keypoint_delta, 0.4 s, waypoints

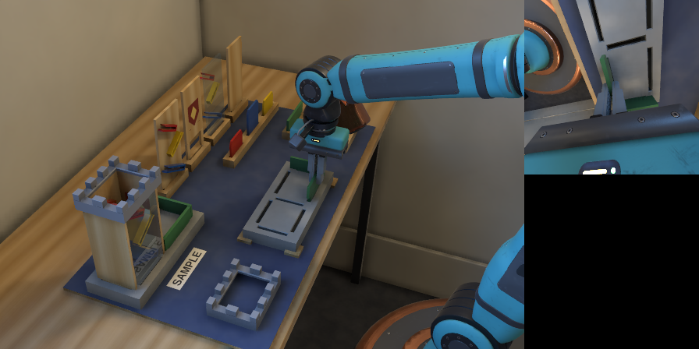R 117 772 1026, 0 100 0, -93 0 38, 5. Camera 842, 0 60 80, 100 0 0

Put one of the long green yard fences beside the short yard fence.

R500512500496500502505500498
